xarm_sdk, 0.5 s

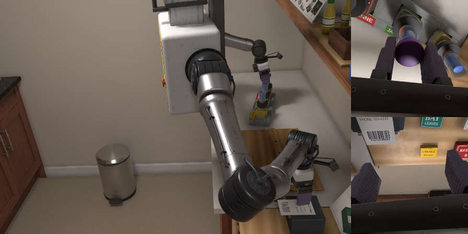R 280 -350 1067, 0 0 -100, 0 -100 0, 94. L 441 539 1045, 20 -2 -98, -5 -100 1, 38. Base. Camera -105 -1217 1861, 3 87 -49, 99 -8 -8
right.set_servo_cartesian([280.2, -350.0, 1066.7, 179.9, 0.0, 0.1])
right.set_gripper_position(850)
left.set_servo_cartesian([440.9, 538.5, 1044.8, 179.5, -11.7, -2.9])
left.set_gripper_position(340)
base.move(0.0, 0.0, 0.0)

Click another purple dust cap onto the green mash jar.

right.set_servo_cartesian([280.2, -350.0, 1066.5, 179.9, 0.0, 0.1])
left.set_servo_cartesian([440.9, 538.8, 1038.3, 179.7, -12.4, -2.9])
left.set_gripper_position(250)
